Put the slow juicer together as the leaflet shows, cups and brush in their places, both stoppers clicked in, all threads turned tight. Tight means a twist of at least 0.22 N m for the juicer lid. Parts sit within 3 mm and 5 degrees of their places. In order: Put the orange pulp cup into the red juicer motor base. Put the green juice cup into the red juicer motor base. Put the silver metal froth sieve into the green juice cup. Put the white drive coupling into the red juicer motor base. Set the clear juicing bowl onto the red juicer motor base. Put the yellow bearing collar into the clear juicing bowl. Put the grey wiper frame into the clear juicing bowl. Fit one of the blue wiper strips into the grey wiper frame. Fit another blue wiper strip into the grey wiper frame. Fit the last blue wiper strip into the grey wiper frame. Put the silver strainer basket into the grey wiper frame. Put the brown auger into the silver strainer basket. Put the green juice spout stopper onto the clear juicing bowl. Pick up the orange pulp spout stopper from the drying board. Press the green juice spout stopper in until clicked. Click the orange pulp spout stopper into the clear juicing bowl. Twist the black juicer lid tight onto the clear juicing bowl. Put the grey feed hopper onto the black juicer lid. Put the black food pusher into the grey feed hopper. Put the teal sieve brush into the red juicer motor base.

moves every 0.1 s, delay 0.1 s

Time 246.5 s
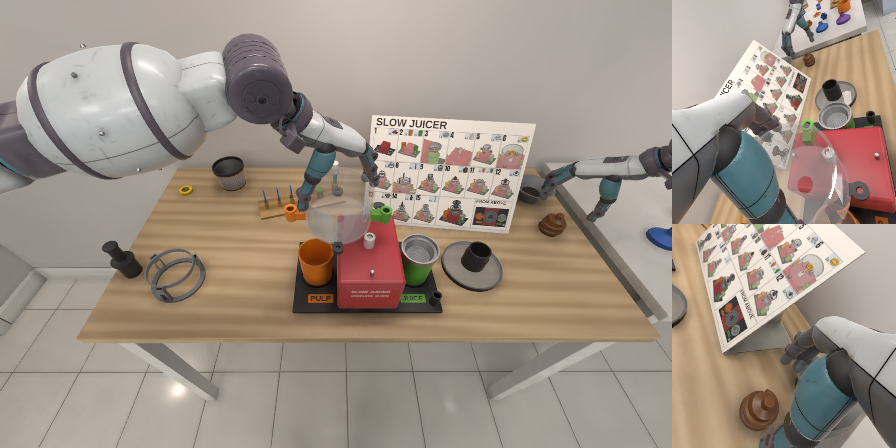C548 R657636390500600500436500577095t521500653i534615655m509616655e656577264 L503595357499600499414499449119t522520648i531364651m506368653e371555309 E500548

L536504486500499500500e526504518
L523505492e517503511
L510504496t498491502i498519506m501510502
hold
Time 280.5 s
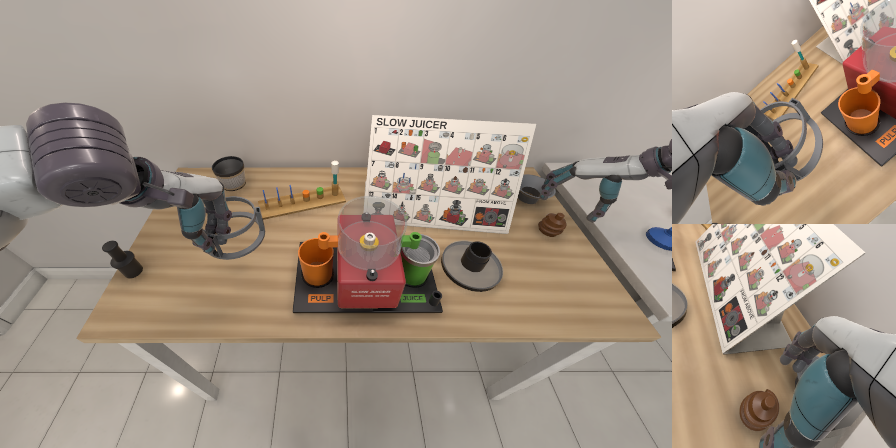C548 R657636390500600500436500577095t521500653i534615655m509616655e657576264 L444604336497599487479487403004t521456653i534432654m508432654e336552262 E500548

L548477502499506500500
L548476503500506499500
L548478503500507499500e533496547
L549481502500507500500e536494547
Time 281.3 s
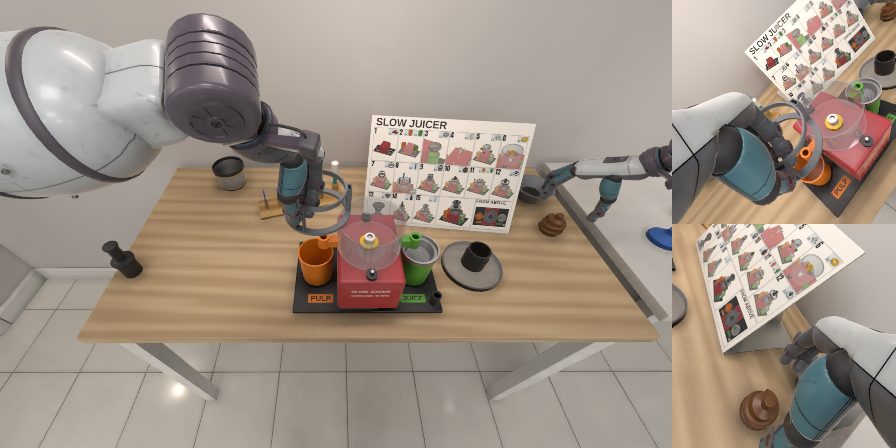C548 R657636390500600500436500577095t521500653i534615655m509616655e657576264 L487588338494599487460486409004t521456653i534432654m508432654e364550303 E500548

L549499502500506499500e542501532
L543500502501506499500e539501526
L532503501501505499500
L518506501
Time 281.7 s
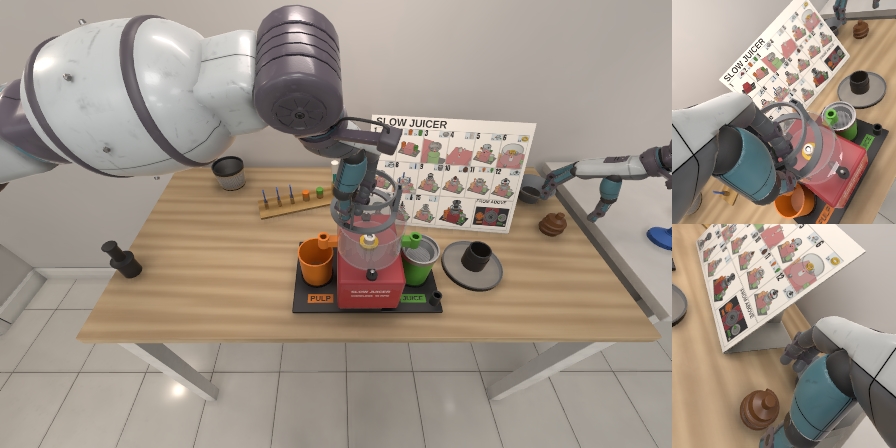C548 R657636390499600500436500577095t521500653i534615655m509616655e656576263 L507588339493599488452486413004t521456653i534432654m508432654e382550318 E500548

L506507500500501499500t502489497
L501503500
hold
hold
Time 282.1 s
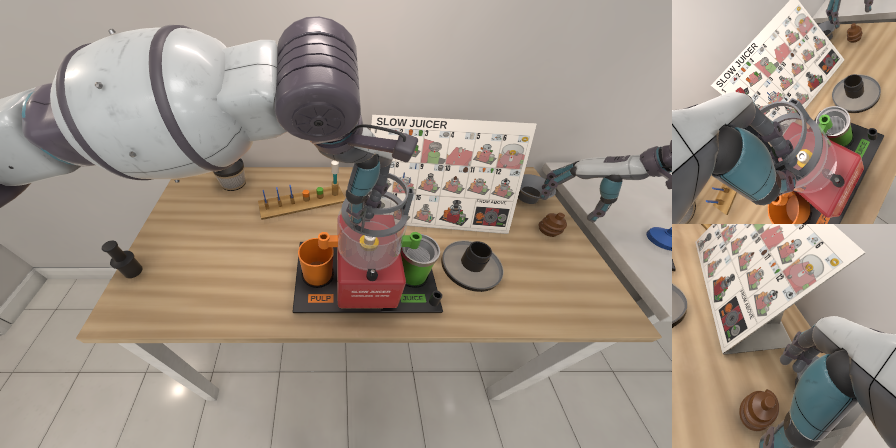C548 R657635390500600500436500577095t521500653i534615655m509616655e657576264 L510590339494599488451486414004t521456653i534432654m508432654e386551320 E500548

hold
L500503499501498500500
L500506499501497500500
L501508499501497499500
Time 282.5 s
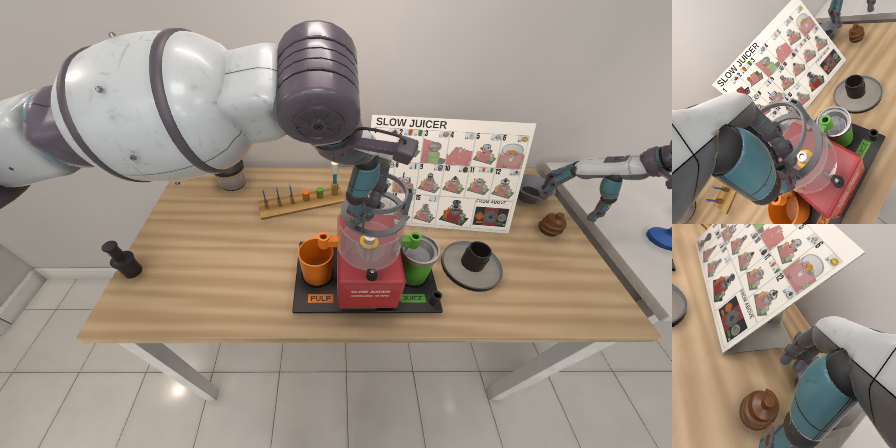C548 R657636390499600500436500577095t521500653i534615655m509616655e657576264 L510591339494599489452487413004t521456653i534432654m508432654e386552320 E500548

L501508499501496499500
L500509499501497500500
L500510500501498500500
L500512500
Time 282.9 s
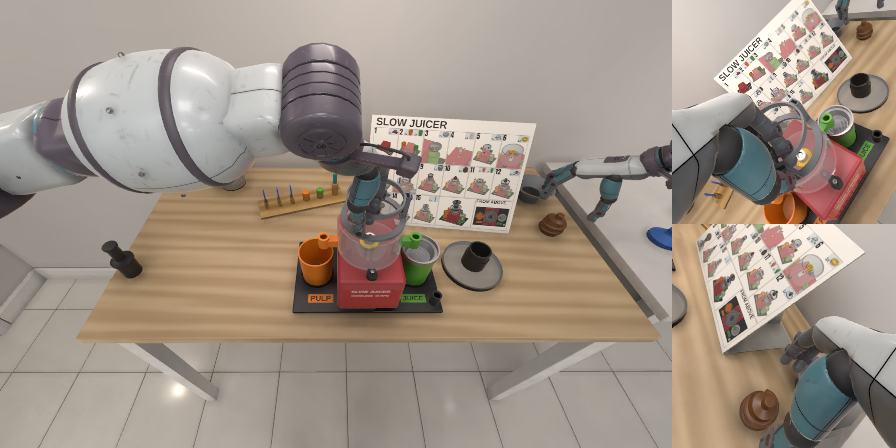C548 R657636390499600500436500577095t521500653i534615655m509616655e657576264 L510594339495599489456488411004t521456653i534432654m508432654e387554320 E500548

L500513500501499500500
L500514500
L500514500e499505498
L500514500
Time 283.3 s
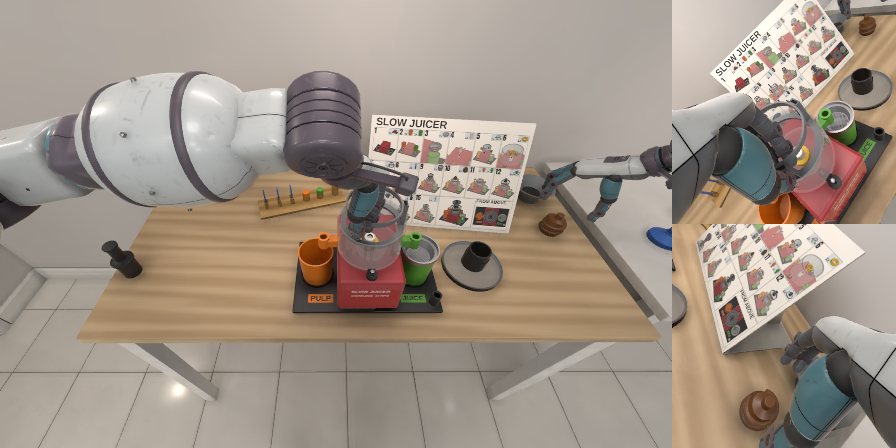C548 R657636390499600500436500577095t521500653i534615655m509616655e657576264 L510600339495599490457489410004t521456653i534432654m508432654e387558319 E500548

L500511500
L500508499
hold
hold
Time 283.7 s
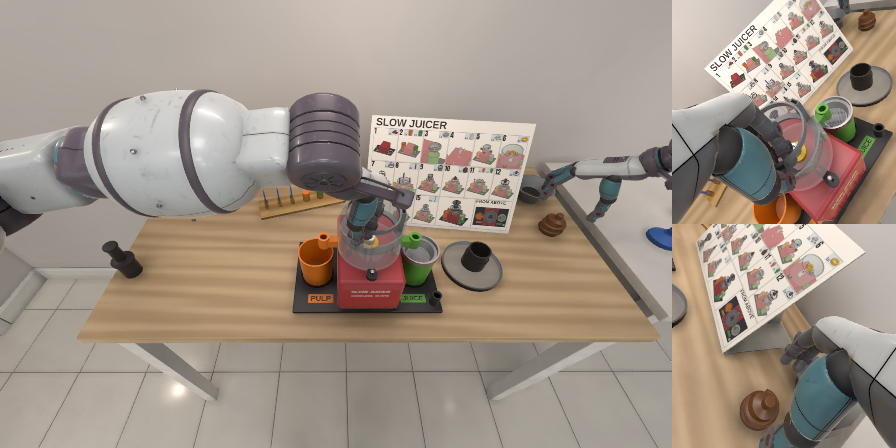C548 R657636390499600500436500577095t521500653i534615655m509616655e657576264 L510605339495599490457489410004t521456653i534432654m508432654e386560319 E500548

hold
Lt500506500i500501500m500501500
Lt501505500i500501500m500501500
Lt501505500i500501500m500500499
Lt501507500m500499500
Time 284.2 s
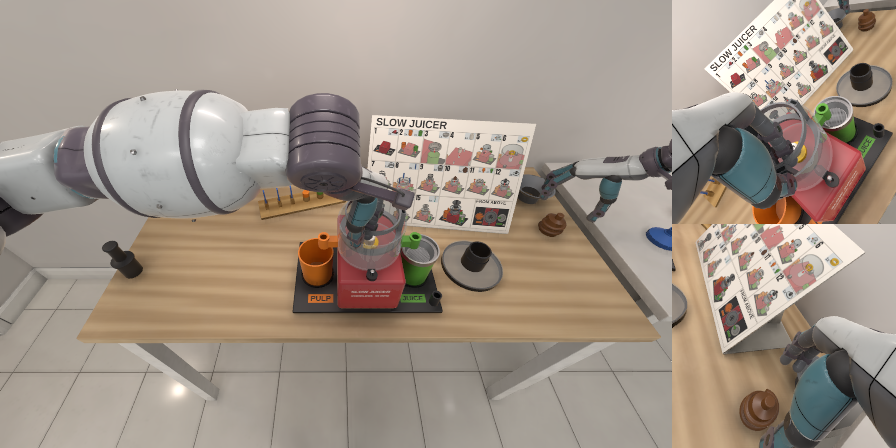C548 R657636390499600500436500577095t521500653i534615655m509616655e656576264 L510605339495599490457489410008t522460653i534432655m509432655e386560319 E500548

L500500500t499507500i500500499
Lt498508500
Lt497508500m500501500
hold
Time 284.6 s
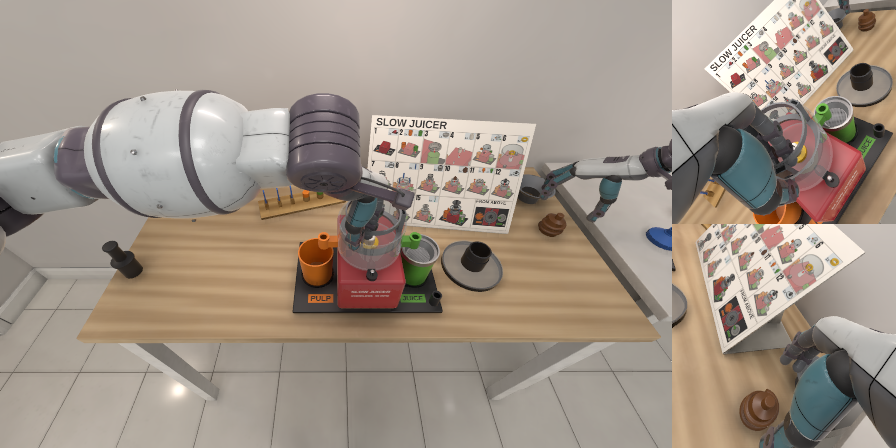C548 R657636390499600500436500577095t521500653i534615655m509616655e656576264 L510605339495599490457489410017t521469653i534432654m509431654e386560319 E500548

Li500500501
hold
hold
L500501500
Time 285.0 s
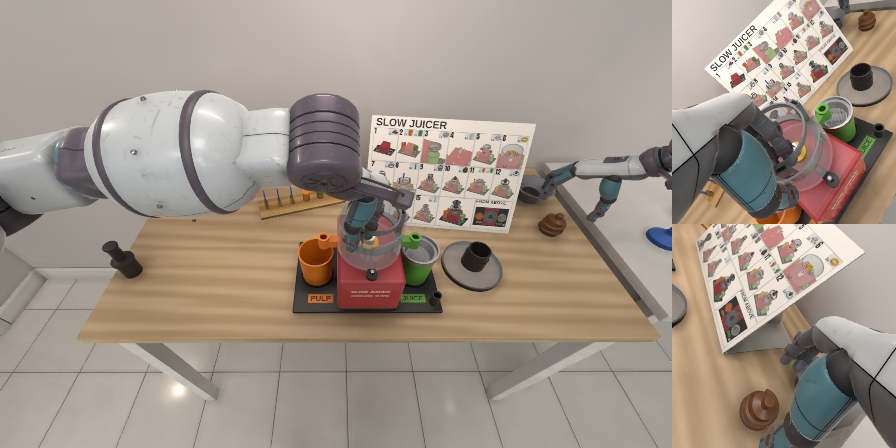C548 R657636390499600500436500577095t521500653i534615655m509616655e656576264 L510605339495599490457489410021t519473653i534431655m509432655e386560319 E500548

L500506500
L500511500
L500514500
L500514500
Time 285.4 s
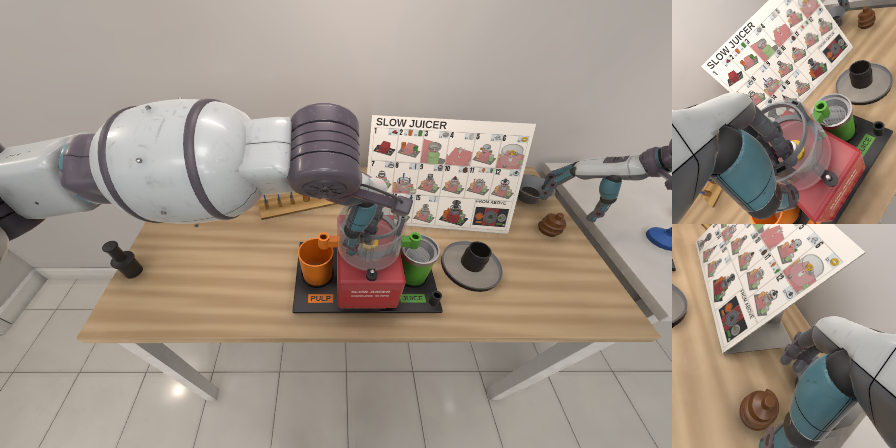C548 R657636390499600500436500577095t521500653i534615655m509616655e656576264 L510608339495599490457489410021t519473653i534431655m509432655e386562318 E500548

L500514500
L500515500
L500514500e498505498
L500512500
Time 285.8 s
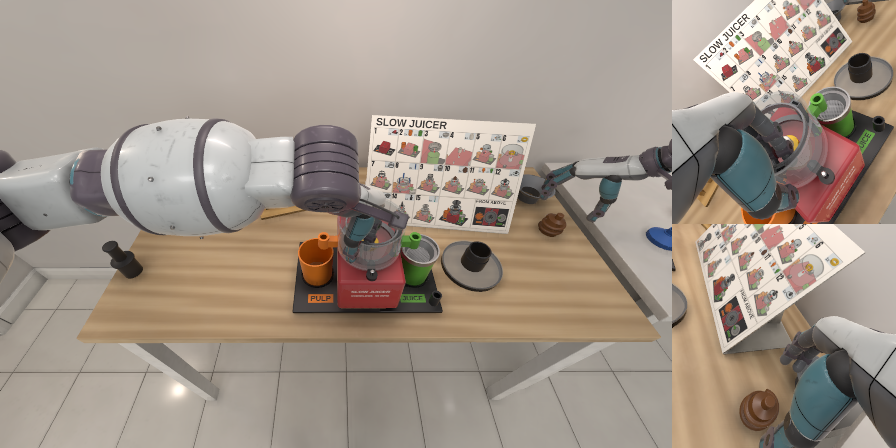C548 R657636390499600500436500577095t521500653i534615655m509616655e656576264 L510614339495599490457489410021t519473653i534431655m509432655e386566317 E500548

L500507499
L500503499
hold
hold
Lt502491501i499489500m501486500
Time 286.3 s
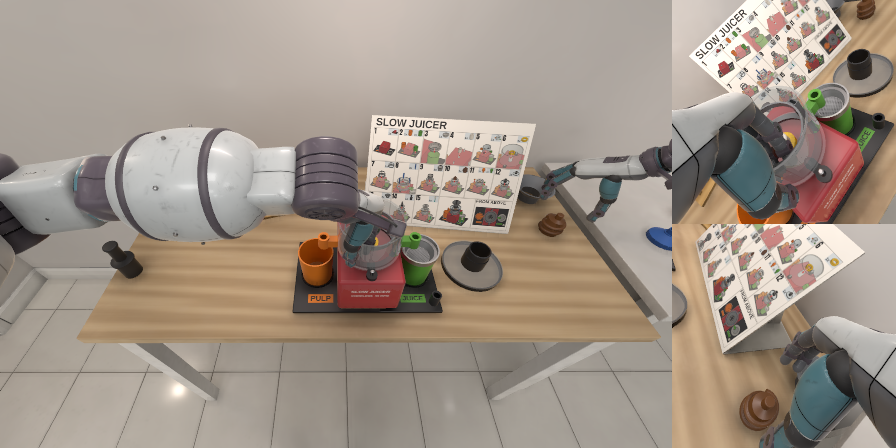C548 R657636390499600500436500577095t521500653i534615655m509616655e657576264 L510617339495599490457489410021t519473653i534431655m509432654e386567317 E500548

Lt502495500i500484500m501482499
Lt502500500i500484500m500481500
Lt501505500i500489500m500490500
hold
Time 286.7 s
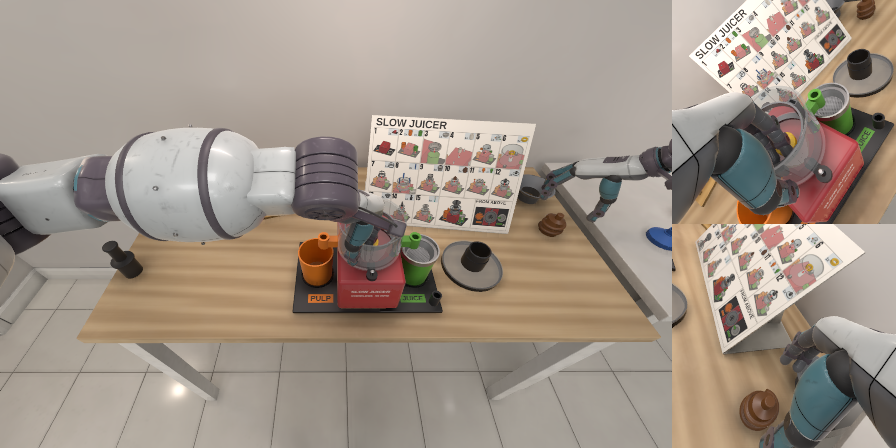C548 R657636390499600500436500577095t521500653i534615655m509616655e656576264 L510617339495599490457489410035t521469653i534415655m509413654e386567317 E500548

Lt500502500
hold
Lm500501500
L500495500
L500486500
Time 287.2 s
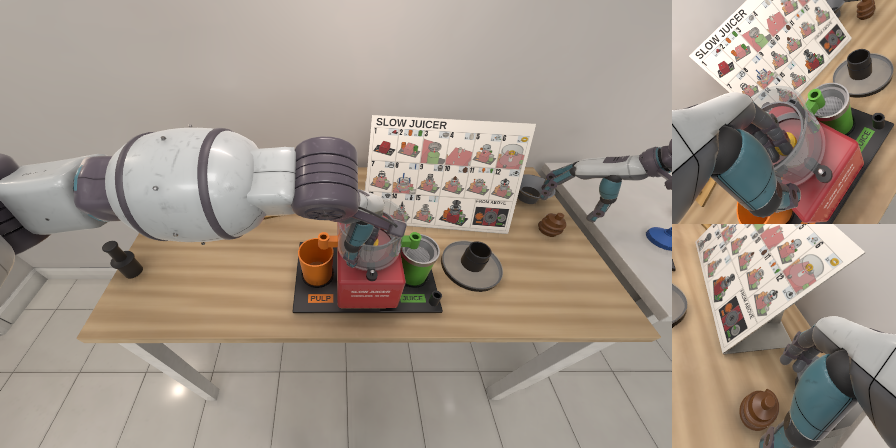C548 R657636390499600500436500577095t521500653i534615655m509616655e656576264 L510617339495599490457489410040t521472653i534412655m509412654e386567317 E500548

L500475500
L500465500e501478506
L500464501
L500471501
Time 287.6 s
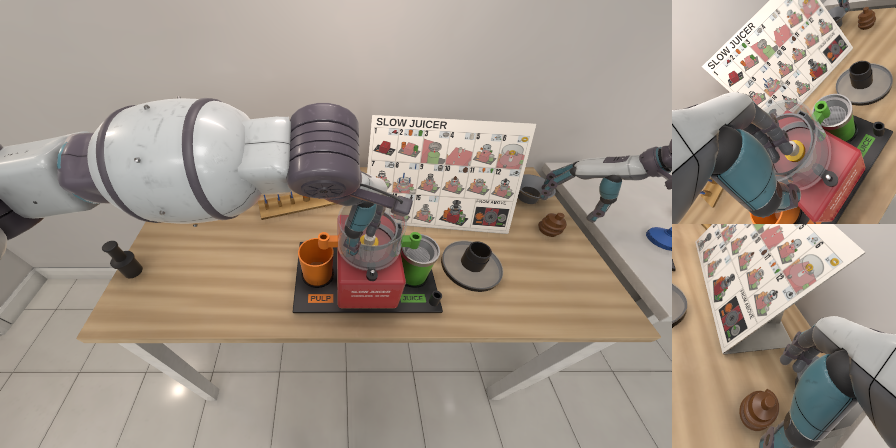C548 R657636390499600500436500577095t521500653i534615655m509616655e657576264 L510605339496599491457490410040t521472653i534412655m509412654e386561318 E500548

L500483500
L500493500
hold
hold
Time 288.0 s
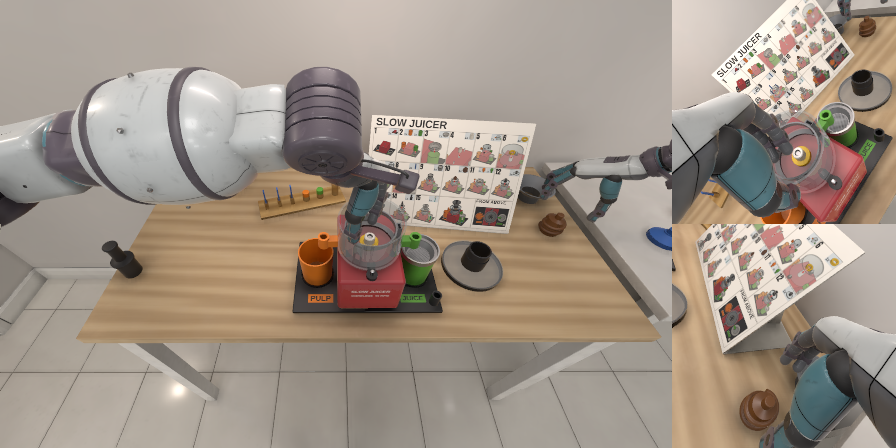C548 R657636390499600500436500577095t521500653i534615655m509616655e657576264 L510598339495599490457489410040t521472653i534412655m509412654e386556319 E500548

L500500500t500501500i500498500
Lt500510502i498488502m499509496
Lt499524502i495476502m498529472
Lt500535500i491466499m499530454
Lt501529498i492474497m501519453
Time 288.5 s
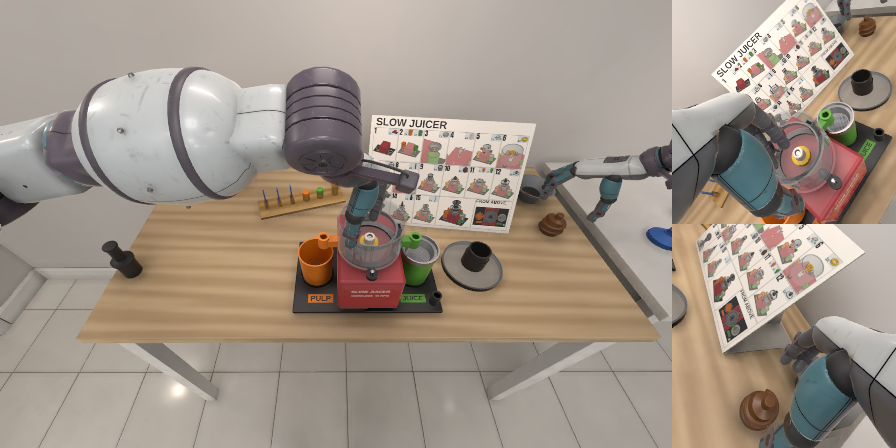C548 R657636390499600500436500577095t521500653i534615655m509616655e657576264 L510598339495599490457489410055t521488656i530393657m507434637e386556319 E500548

Lt501519496i493484495m501506471
Li496494498m501503488
Lm500501492
hold
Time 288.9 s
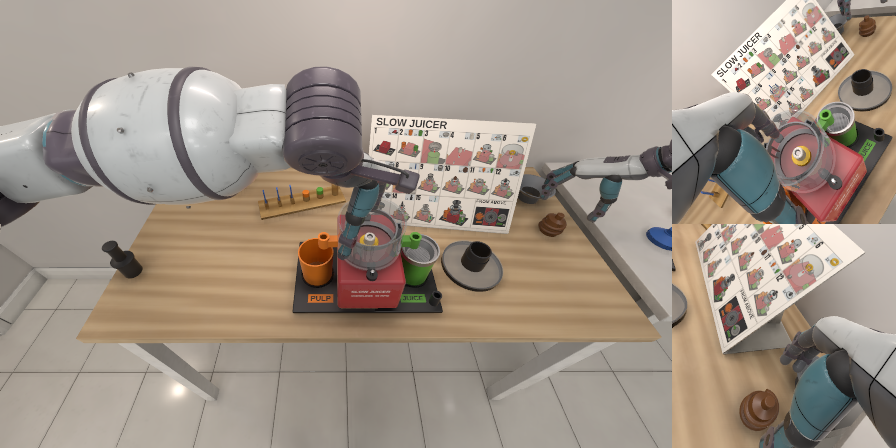C548 R657636390499600500436500577095t521500653i534615655m509616655e657576264 L510598339495599490457489410085t522513652i522371653m508446598e386556319 E500548

hold
hold
L497497505500501499500t500493502i500508502
L492495513500503499500t500490502i500511502
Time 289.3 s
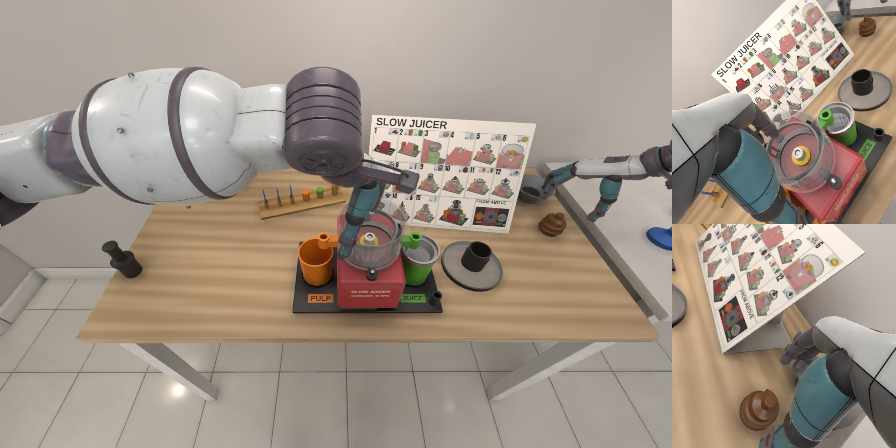C548 R657636390499600500436500577095t521500653i534615655m509616655e657576264 L510598339495599490457489410085t522514652i522371653m508445593e386556319 E500548

L485497525501506498500t500487501i500513501
L479501535501509497500t500488500i500511500
L475508540501510497500t500491500i500510500e472503480
L473513543502510497500t500491500i500510500e474504480
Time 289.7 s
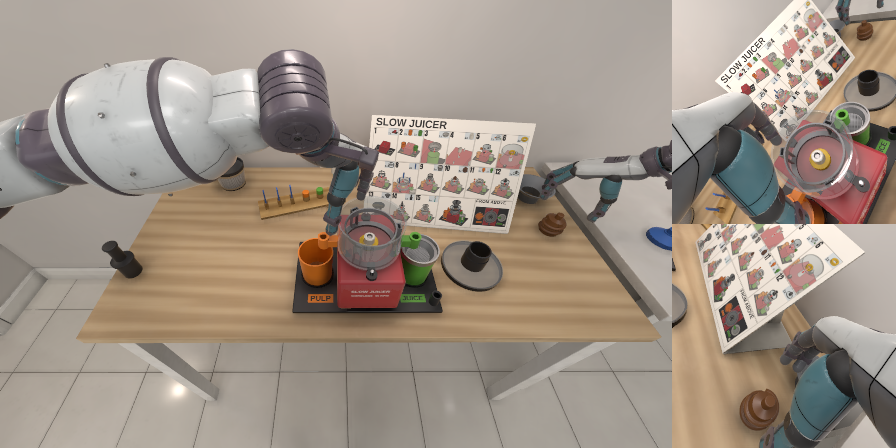C548 R657636390499600500436500577095t521500653i534615655m509616655e657576264 L503598351497600492447491415062t522498653i522387655m508445593e379557315 E500548

L474519543502510497500t500490500i500511500e478508482
L474523542502510496500t500490500i500511500e483512484
L475523542503510496500t500490500i500511500e486512486
L475522542503510497500t499491500i500511500e490510489
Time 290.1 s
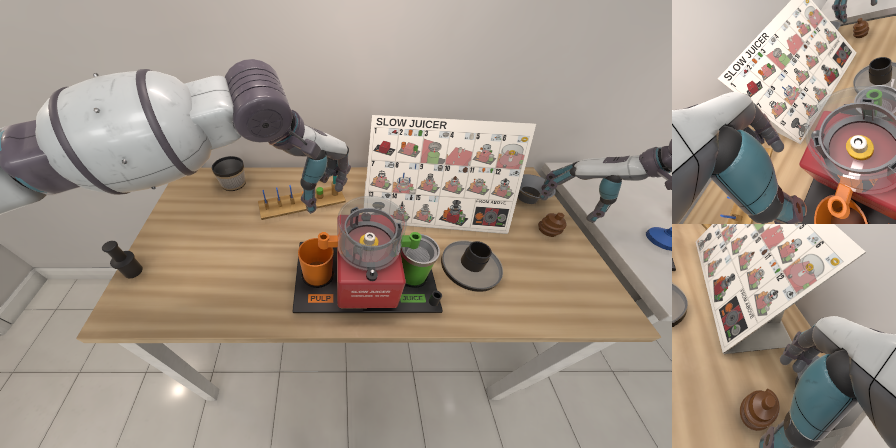C548 R657636390499600500436500577095t521500653i534615655m509616655e656576264 L492606369500600494435496424044t522487654i522401655m508445593e371560308 E500548

L475524541503510497500t500491500i501511500e494510492
L475524541503510497500t500491500i501511500
L475524541503510497500t500490500i501511500
L475522541503510497500t500490500i501511500
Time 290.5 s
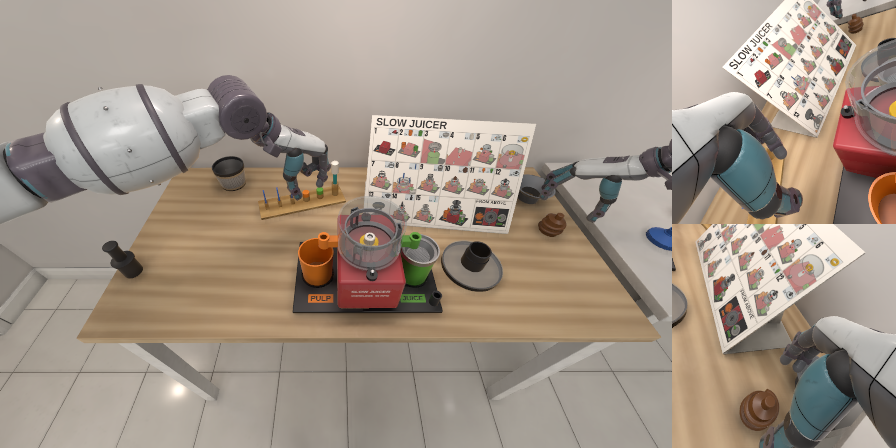C548 R657636390500600500436500577095t521500653i534615655m509616655e657576264 L482616387503600498424501435026t521476654i523414655m508446593e368564305 E500548

L475523541503510498500t500489500i500505500
L475523541503510498500t500489500i500504500
L476523540503510498500t500495499i501506499m500500499e514512508
L478522538503509498500t500499500i500501500m500500501
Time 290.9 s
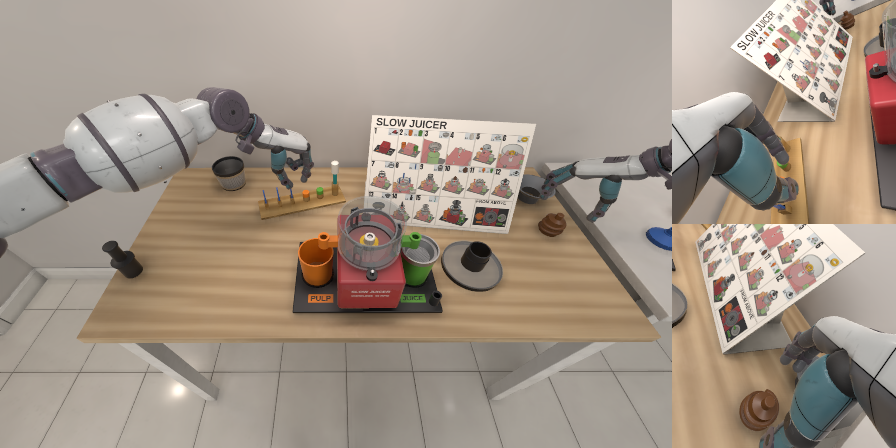C548 R657636390500600500436500577095t521500653i534615655m509616655e657576264 L471626405507600500415506448009t521463654i523422655m508446593e372570306 E500548

L483516530503507499500t500498500i500500501
L488512520502505500500t500494499i500504499m500500499
L494506510502503500500t501485496i502514496m500501496
Lt500499500i500499500m501500500
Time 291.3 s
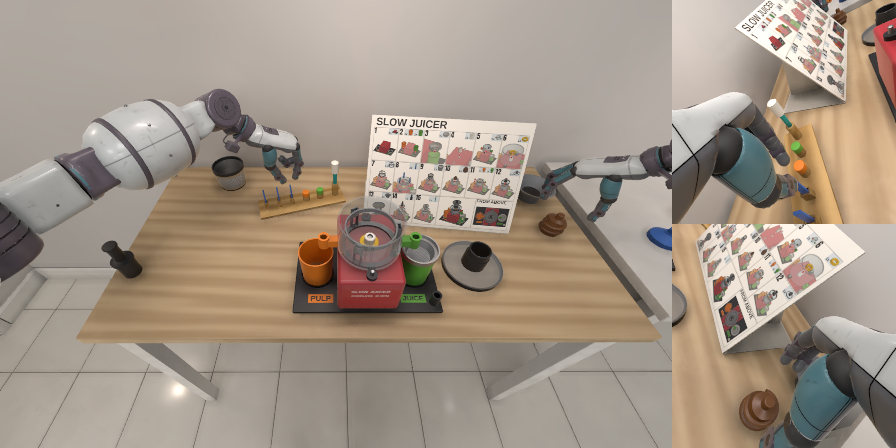C548 R657636390500600500436500577095t521500653i534615655m509616655e657576263 L464632416509600503410509457002t522459653i524427654m508446592e379575309 E500548

Lt500504501m500500502
hold
L500501500
L499506502
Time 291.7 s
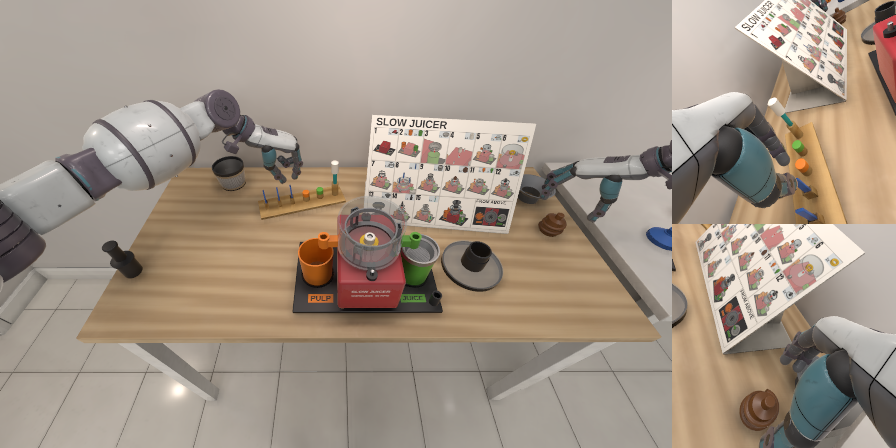C548 R657636390499600500436500577095t521500653i534615655m509616655e657576264 L464632417509600504410510457004t522460653i524424655m508446593e379575310 E500548

L498512503
L499515503
L500516502
L500515501
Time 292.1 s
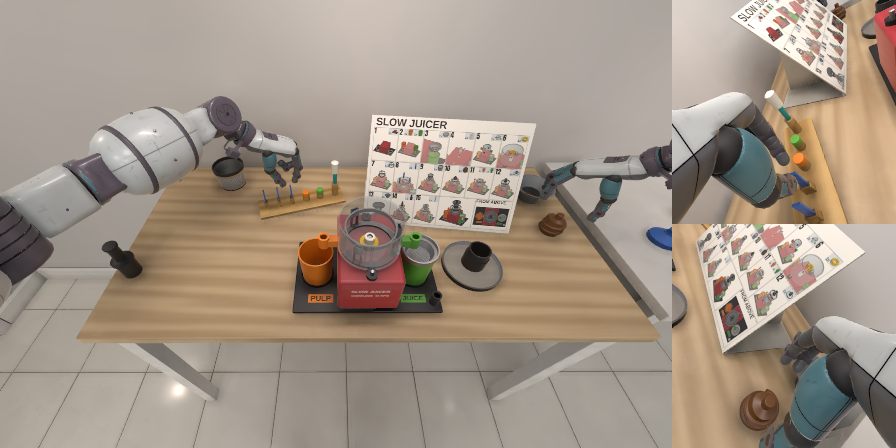C548 R657636390499600500436500577095t521500653i534615655m509616655e657576264 L464637417509600503410510457005t522460653i524424655m508446593e380577310 E500548

L499512500
L500507499e499499500
Le499497500
hold
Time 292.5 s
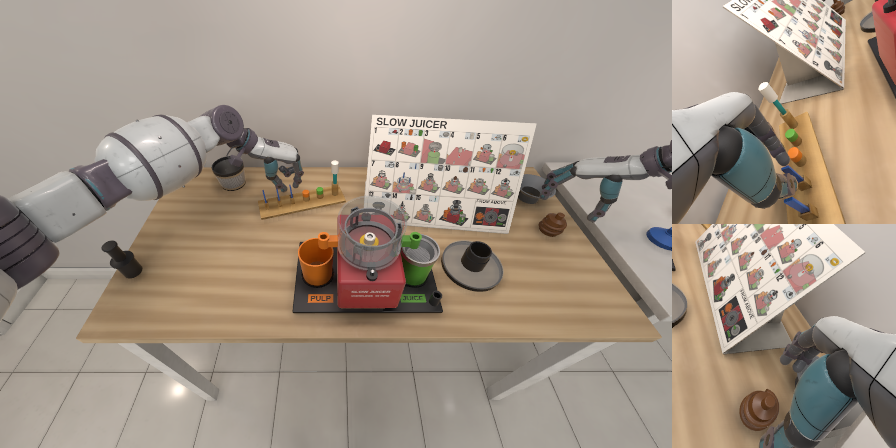C548 R657636390499600500436500577095t521500653i534615655m509616655e657576263 L464642417509600503410510457005t522460653i524424655m508446593e381579310 E500548

hold
Lt500498500i500502500
Lt500495500i501505500
Li501505500
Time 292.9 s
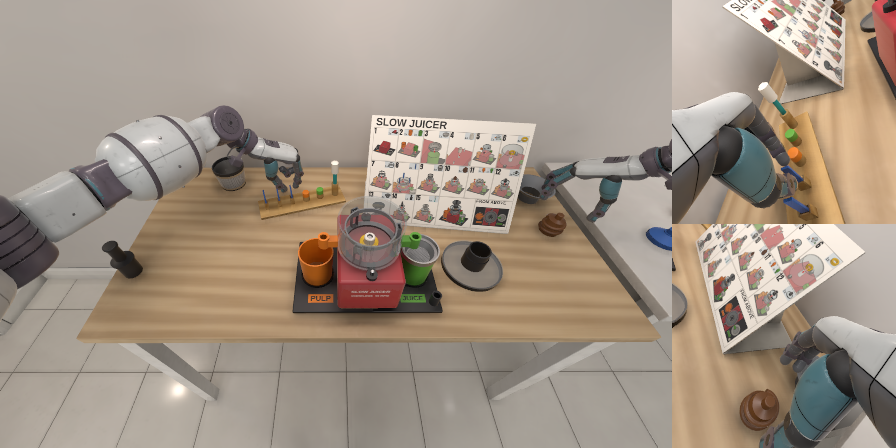C548 R657636390499600500436500577095t521500653i534615655m509616655e657576264 L464642418509600503410510457004t522459653i524425655m508446593e381579310 E500548

Lt500495500i501506500
Lt499496500i500505500
Lt499496500i500506500
L500498500t500496500
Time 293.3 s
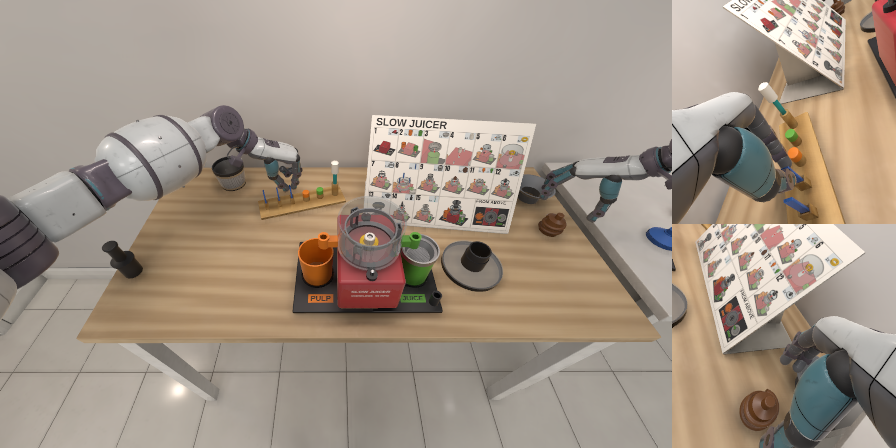C548 R657636390499600500436500577095t521500653i534615655m509616655e657576264 L464642418509600504410510457000t521454653i524431656m508446593e381579310 E500548

L500490500t501498499i501504498m500500499
L500479501t501494498i501507497m500500497
L500467501t501492497i501508497m500501496
L500460499m500500496
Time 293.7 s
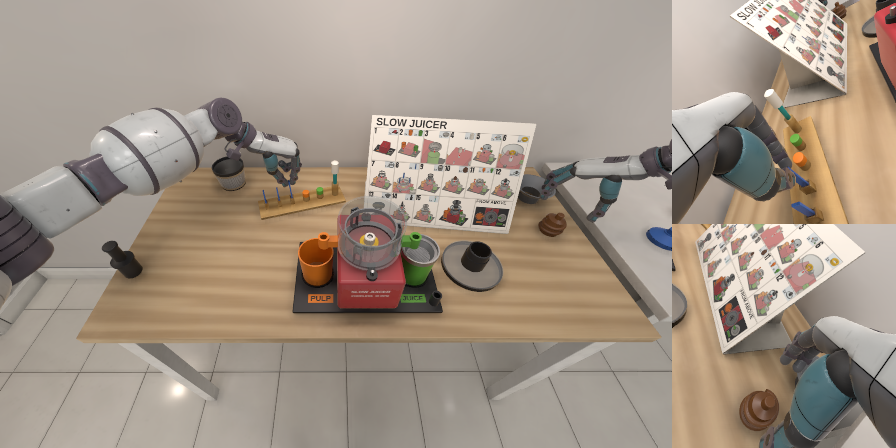C548 R657636390499600500436500577095t521500653i534615655m509616655e657576264 L464636418509600504410510457000t521453653i525433655m508446591e380577310 E500548

L502456497500502501500i501508497m500500496e494478503
L504456494500505501500m500500496e496478504
L507466488500510501500m500500496e499485504
L509479483500515501500e502493504
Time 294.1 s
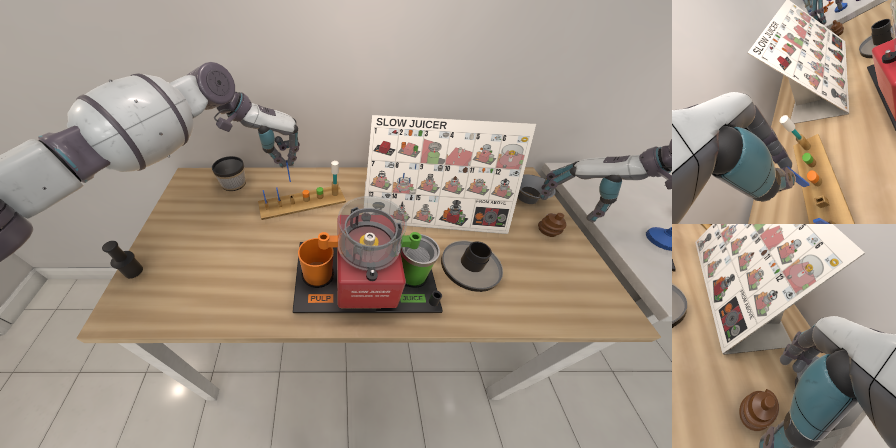C548 R657636390499600500436500577095t521500653i534615655m509616655e656576264 L465617416508600504408509462000t521452653i525433655m508446586e378569311 E500548

L512485480500518501500m500500496e505496505
L513486479499518501500e507496506
L513488478499519501500m500500496e508496507
L514488477499520501500
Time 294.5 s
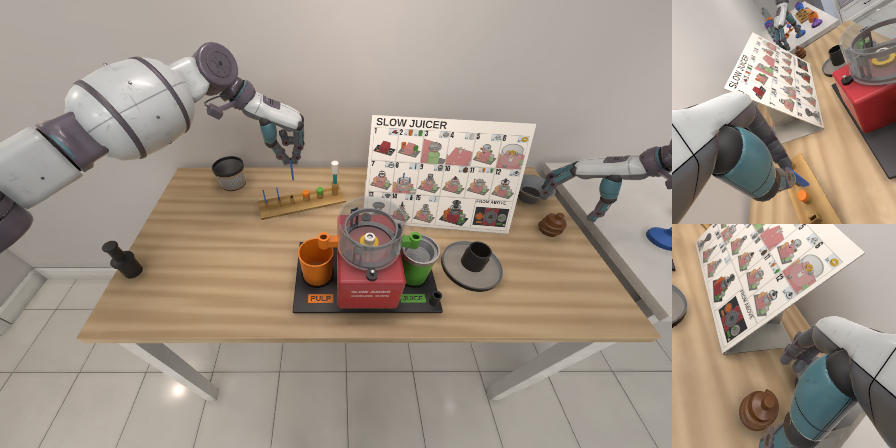C548 R657636390499600500436500577095t521500653i534615655m509616655e657576264 L470611407507600502401508486000t521452653i525433655m508446582e379566313 E500548

L514487478500520502500m500499498
L514487478500519502500
L514488478499519501500
L514488478498519501500
